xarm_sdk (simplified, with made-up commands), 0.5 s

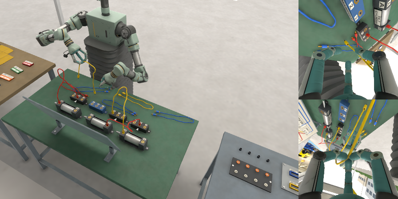R 411 62 318, 6 71 -70, -100 9 1, 6, tips 0 -11 132, 9 7 132, -10 6 132. L 396 195 144, 21 -59 -78, 95 -7 31, 40, tips 0 28 147, 24 -14 147, -25 -14 146. Base. Camera 1329 1013 1234, -64 -28 -71, -46 89 6
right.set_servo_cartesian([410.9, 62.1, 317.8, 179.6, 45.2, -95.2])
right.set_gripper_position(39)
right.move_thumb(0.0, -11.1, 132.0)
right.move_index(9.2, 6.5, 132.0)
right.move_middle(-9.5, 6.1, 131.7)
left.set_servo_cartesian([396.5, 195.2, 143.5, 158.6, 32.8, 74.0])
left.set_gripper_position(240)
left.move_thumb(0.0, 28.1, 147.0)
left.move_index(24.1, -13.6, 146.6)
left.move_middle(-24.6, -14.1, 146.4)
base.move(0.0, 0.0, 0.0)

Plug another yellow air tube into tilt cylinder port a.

right.set_servo_cartesian([410.7, 61.9, 290.5, 179.7, 45.1, -95.2])
right.set_gripper_position(0)
right.move_thumb(0.0, -7.7, 130.0)
right.move_index(4.7, 3.4, 129.0)
right.move_middle(-5.6, 2.6, 129.1)
left.set_servo_cartesian([394.4, 185.7, 113.9, 158.7, 32.6, 74.1])
left.set_gripper_position(238)
left.move_thumb(0.0, 28.4, 146.9)
left.move_index(24.4, -13.9, 146.5)
left.move_middle(-24.5, -14.1, 146.5)
